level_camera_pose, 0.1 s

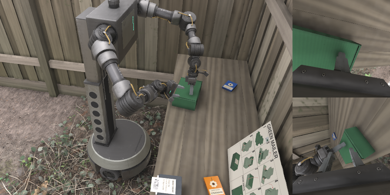R 215 985 1219, 76 48 44, -41 88 -25, 50. L 305 1056 1294, -1 96 -28, -26 -28 -92, 0. Base. Camera 1948, 0 65 76, 100 -1 0
R554746555576548544459588475050 L576764574499596472474472408000 B500500500

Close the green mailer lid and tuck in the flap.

L575765574499596472473472408000
